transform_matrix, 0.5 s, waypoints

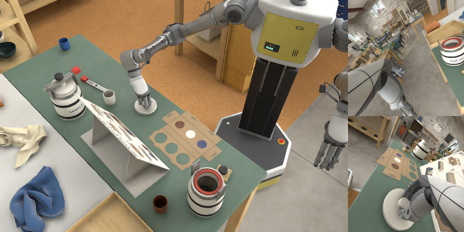R 479 -533 900, 0 0 -100, 65 76 0, 30, tips 15 28 134, 26 74 136, 7 74 136, -11 43 71. L 644 238 1188, 0 0 -100, -100 -1 0, 104, tips 9 10 133, 25 -112 135, 7 -113 135, -11 -113 131. Base. Camera 1359 27 2046, -58 -26 -77, -41 91 0
right matrix: -0.764 0.646 0.001 0.479 0.646 0.764 0.004 -0.533 0.002 0.004 -1.000 0.900; gripper: 0.030; thumb: 0.015 0.028 0.134; index: 0.026 0.074 0.136; middle: 0.007 0.074 0.136; ring: -0.011 0.043 0.071
left matrix: 0.009 -1.000 0.001 0.644 -1.000 -0.009 0.002 0.238 -0.002 -0.001 -1.000 1.188; gripper: 0.104; thumb: 0.009 0.010 0.133; index: 0.025 -0.112 0.135; middle: 0.007 -0.113 0.135; ring: -0.011 -0.113 0.131
base: 0.000 0.000 0.000

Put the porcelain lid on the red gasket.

right matrix: -0.764 0.646 -0.001 0.478 0.646 0.764 0.003 -0.534 0.003 0.001 -1.000 0.898; gripper: 0.013; thumb: 0.017 0.042 0.132; index: 0.025 0.069 0.134; middle: 0.007 0.071 0.134; ring: -0.011 0.044 0.070
left matrix: 0.008 -1.000 0.001 0.644 -1.000 -0.008 0.002 0.237 -0.002 -0.001 -1.000 1.189
